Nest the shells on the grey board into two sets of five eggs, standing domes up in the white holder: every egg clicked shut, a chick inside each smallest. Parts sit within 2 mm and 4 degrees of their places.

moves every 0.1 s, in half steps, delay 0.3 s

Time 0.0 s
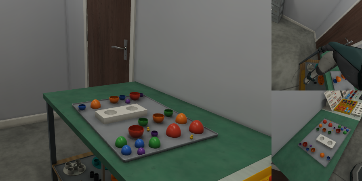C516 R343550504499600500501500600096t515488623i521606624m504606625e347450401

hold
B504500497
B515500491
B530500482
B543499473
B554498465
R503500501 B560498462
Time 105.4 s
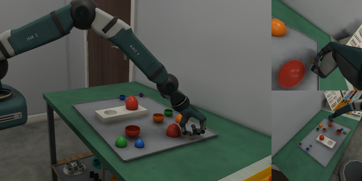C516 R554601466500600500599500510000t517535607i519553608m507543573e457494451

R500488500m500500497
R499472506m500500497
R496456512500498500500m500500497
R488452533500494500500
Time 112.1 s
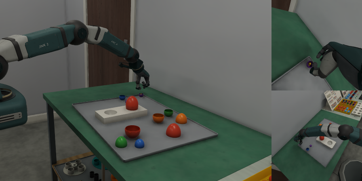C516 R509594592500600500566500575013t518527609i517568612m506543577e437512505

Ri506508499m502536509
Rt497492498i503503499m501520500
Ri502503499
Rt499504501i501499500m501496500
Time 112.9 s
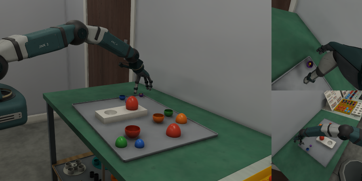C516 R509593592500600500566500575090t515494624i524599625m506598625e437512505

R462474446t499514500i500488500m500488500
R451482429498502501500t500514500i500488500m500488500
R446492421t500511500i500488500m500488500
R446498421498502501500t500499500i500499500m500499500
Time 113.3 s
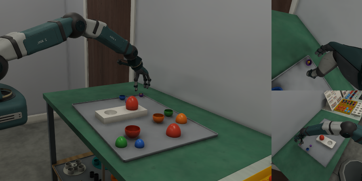C516 R505588587500600500566499575060t515510624i524585625m506585625e434498501

R452504431498502501500t500503500i500498500m500498500
R461504444t500499500i500499500m500499500
R472508463498502501500t500504499i500496499m500496499
R483508477t500502500i500497500m500498500
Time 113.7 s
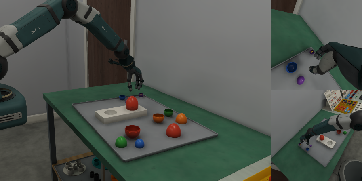C516 R493587569501600500568499574041t515519624i524575626m506576625e428482493

R494506490t500502500i500499500
Rt500504500i500498500m500499500
Rt499500500i500499500m501500500
Rt500504500i500497500m500498500
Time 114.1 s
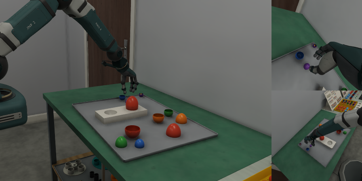C516 R489588564500600500568500573035t515523624i524572625m506573625e426479490

R500502500500500500500t500499500i500501500m500500501
R500508500t501504500i500498500m500498500
R500520500t500498500i501500500
R500532500i500499500
R498542501i500501500
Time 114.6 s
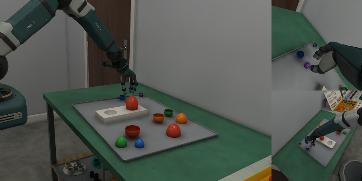C516 R489589563500600500568500573031t515525624i524570625m506572626e427479491

R497544499t500499500
R500540500
R500528500
R500514500
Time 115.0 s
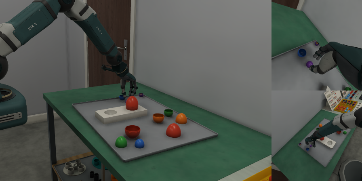C516 R489596564500600500568500573031t515524624i524570625m507570625e429483493

R500506500
hold
hold
hold
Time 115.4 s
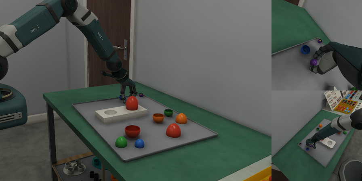C516 R489600563500600500568500573032t515524624i524570625m507570625e430485494

Rt500505500i500495500m500495500
hold
Ri500495500m500495500
Rt500504500i500495500m500495500
Rt500504500i500495500m500495500
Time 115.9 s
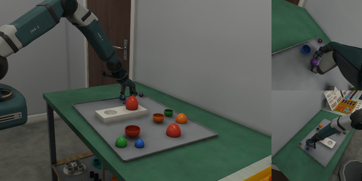C516 R489601564500600500568500573027t515525624i524568625m507568625e430485494

Rt500499500i500495500m499500500
Rt500503499i500499499m500499499
Rt501507498i499498499m500497499
R500496500t501506498i499500499m500498499
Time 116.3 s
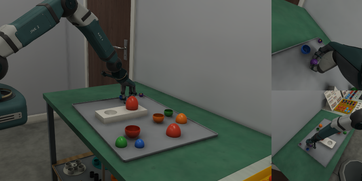C516 R489600564500600500568500573020t515528625i524563626m507563626e430485494

R500488500t500505499i499498500
R502478503m500498499
R507466512
R521464529i500497499
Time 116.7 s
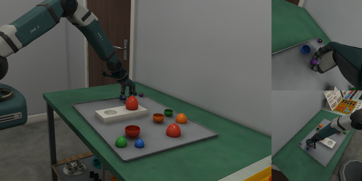C516 R489600564500600500568500573019t516529624i524563625m506563625e430485494

R538474557500498500500t500505499
R550488577
R557498587500498500500
R555500581502498499500t501506499m500497499
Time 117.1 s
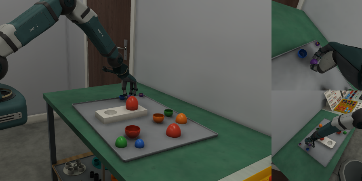C516 R492594568500600500568500573019t515529624i524563626m506563625e430486495

R547502567502498499500
R535504552i499497499
R521508534
R512508519
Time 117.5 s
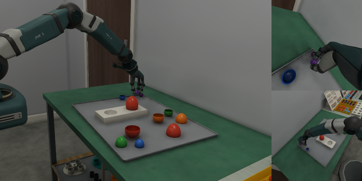C516 R503593585499600500567501575019t515529624i524563625m507563625e435502503

hold
hold
hold
R503506501
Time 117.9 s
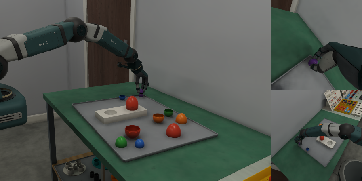C516 R507594591499600500566500575019t515529624i524563625m507563625e436510505

R504514502
R504514502
R501508502
R500504500
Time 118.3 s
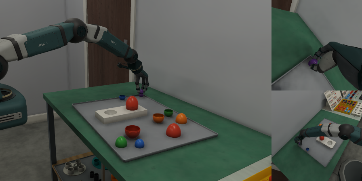C516 R507595591500600500566500575019t515529624i524563625m507563625e437511505

R500502500
hold
hold
R500508500t500509498i500496499m499496499
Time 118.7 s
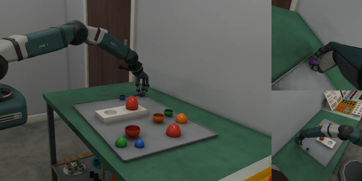C516 R507597592500600500566500575019t515529624i524563625m507563625e437512505

R500514500t501517495i499492498m499492497
R500518500t502526491i498488496m499488495
R500520500i498488496
R499524498t502526490
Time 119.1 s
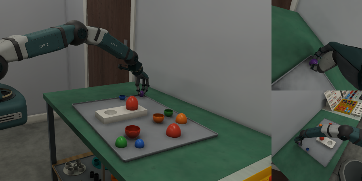C516 R508597592500600500566500575019t515529624i524563625m506563625e437513505

R499526498
R499526498
R500524500
hold
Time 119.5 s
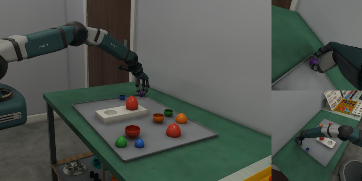C516 R508598592500600501566499575017t515529624i524562625m505562624e437513506

hold
R500508500
R500494500
R500484500
R496472498
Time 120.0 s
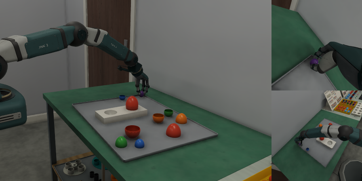C516 R508598592500600501566499575017t515529624i524561625m505562624e437513506

R487462491500498500500
R472458482
R448466469500496500500
R429476457500496500500t503524492i498487496m500488495
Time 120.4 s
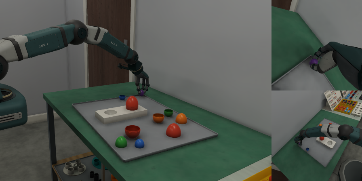C516 R507593591500600500566500575017t515531624i524562625m505562625e436508505

R421488453500496500500
R424498453498496501500
R435504460498496501500
R448506469498496501500
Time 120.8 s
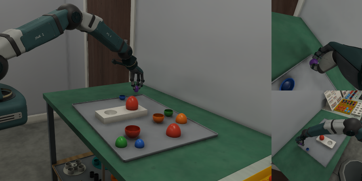C516 R494587583501600501564499577016t515531624i524562625m506563625e429490499

R464506480
R479506489
R491506496
R497502499
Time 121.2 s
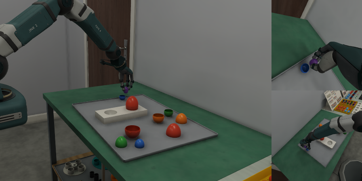C516 R483588576501600501562499578016t515531624i525562625m506562625e424482496

hold
hold
R500508500
R499518498
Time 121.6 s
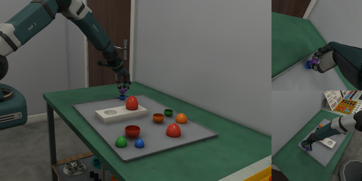C516 R482589575500600500562500578016t515531624i525562625m506562625e424482496

R499526498
R499526498
R499520498
R499512498
hold
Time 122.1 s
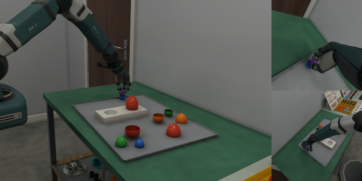C516 R481593575500600500562500578016t515531624i525562625m506563625e425484497

hold
hold
Rt502513496i498494498m500493497
Rt500501500i500499500m500499500
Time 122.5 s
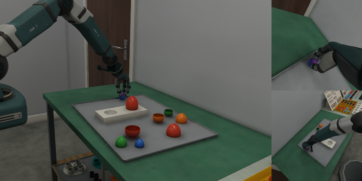C516 R481595575500600500562500578016t515531624i525562625m506563625e425484498

Rt500498500i500502500m500502500
Rt500496500i500504500m500505500
Rt500495500i500508500m500507500
Rt500495500m500507500
Rt500497500i500504500m501503500
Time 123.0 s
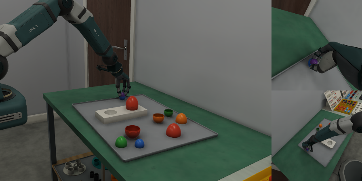C516 R481595575500600500562500578021t515528624i525563626m506564625e425484498

Rt500499500
R502492499
R502480499
R502464492t500501500
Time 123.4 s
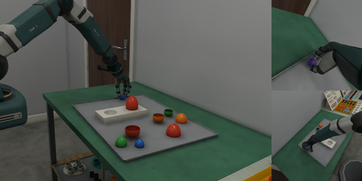C516 R481595575500600500562500578032t515523624i525570626m506571625e425484498

R502448477500502500500
R507442451500506500500
R513442423500512500500
R517454402498514501500
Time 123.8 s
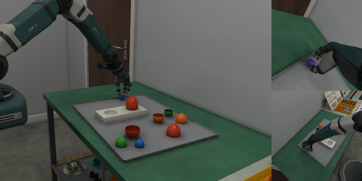C516 R482588573500600500562500578032t515524624i524570626m507570625e424480494

R518468390498516501500
R520480384498518501500
R521486383500520500500
R523490382498520501500
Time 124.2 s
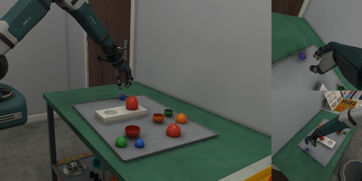C516 R484579557500600500568500573031t515524624i524570626m507570625e420469483

R523496382498520501500
R522498380498522501500
R522500380498524501500
R522500380498524501500
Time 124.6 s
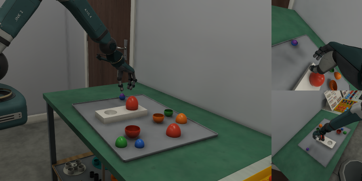C516 R488576534500600500578500563031t515524624i524570626m507570625e418463471

R524502379500524500500
R523500377499524498500
R523500377498526501500
R523500377498526501500
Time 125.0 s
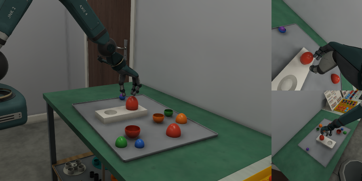C516 R492576511500600501587500549031t515524624i524570626m507570625e417459462

R523502377498528501500
R523504377500528500500
R523508377499528498500
R521516379497526499500
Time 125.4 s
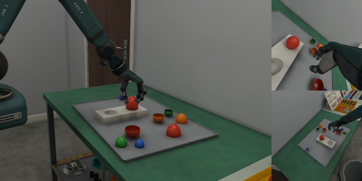C516 R497576487500600500595500532031t515524624i524570626m507570625e416457454

R521524383498526501500
R517532400498522501500
R513540423500518500500
R508542448499510498500
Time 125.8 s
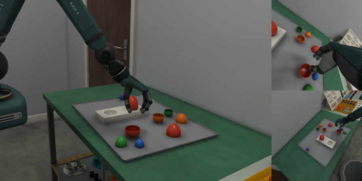C516 R502579461500600501599500510031t515524624i524570626m507570625e419458448

R504534472
R501522487500502500500
hold
R500502496500500500500
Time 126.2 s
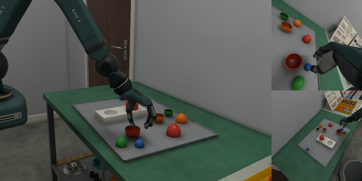C516 R504587450500600500600500502031t515524624i524570626m507570625e425461445

R499500498
hold
R500506500t500496500i499503500m500504500
R500514500
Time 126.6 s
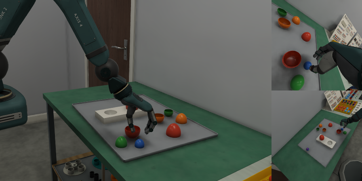C516 R504588449500600500600500501031t515524624i524570626m507570625e426462444

R500526500
R500538500
R500544500i500501500
R502538499
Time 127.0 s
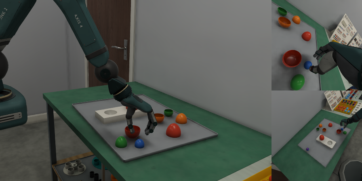C516 R504591449500600500600500501038t515521624i524573626m507574625e429463444

R500528500
R500518500
R500508500
hold
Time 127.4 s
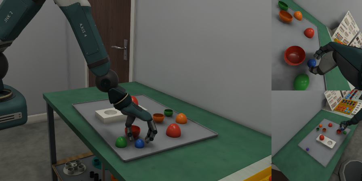C516 R504599449500600500600500501039t515520624i524574626m507574625e435468444

R500500500
hold
hold
Rt500505500i500494500m500495500
hold
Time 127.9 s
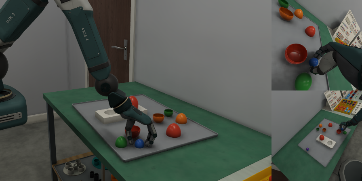C516 R504600449500600500600500502039t515520624i524574626m507574625e436468444

Rt500505500i500494500m500495500
Rt500504500i500494500m500495500
Rt500501500i500494500m500495500
Ri500498500m499500500
Rt501506499i500498499m500499499
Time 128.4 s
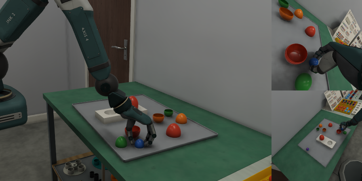C516 R504600449500600500600500502029t515525624i524568626m507569625e436468444

Rt501509498i500498499
R500496500t501509498i499496499m500497499
R500486500
R499470503i499495499m500496499
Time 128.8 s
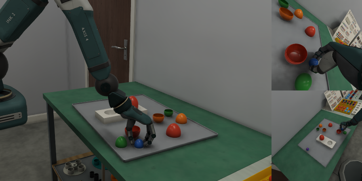C516 R504600449500600500600500502027t515525624i524566626m507568625e436468444

R498454508500498500500
R495440526500494500500
R491432553500488500500
R487436577500482500500
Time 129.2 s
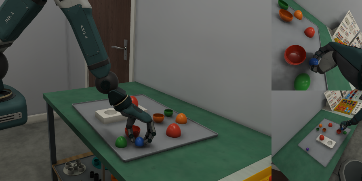C516 R504595450500600500600500502026t515526624i524566626m507567625e431465445

R486448594500478500500
R485460604500474500500
R484470611500474500500
R482478615501474502500
